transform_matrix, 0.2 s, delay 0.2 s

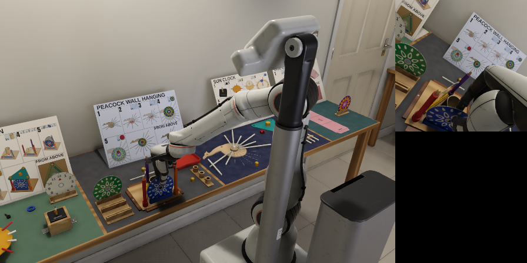R 532 137 119, 10 -1 -100, 99 -11 10, 1, tips 21 50 177, 23 83 178, 8 62 105, -14 57 93, -30 57 83. Base. Camera -440 625 923, 73 -49 -48, -55 -84 2
matrix: 0.115 0.988 0.099 0.532 0.993 -0.114 -0.010 0.137 0.002 0.099 -0.995 0.119; gripper: 0.001; thumb: 0.021 0.050 0.177; index: 0.023 0.083 0.178; middle: 0.008 0.062 0.105; ring: -0.014 0.057 0.093; little: -0.030 0.057 0.083
base: 0.000 0.000 0.000

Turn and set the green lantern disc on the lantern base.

matrix: 0.115 0.988 0.099 0.532 0.993 -0.114 -0.010 0.138 0.002 0.100 -0.995 0.176; gripper: 0.004; thumb: 0.021 0.048 0.177; index: 0.022 0.085 0.178; middle: 0.008 0.062 0.106; little: -0.030 0.056 0.084
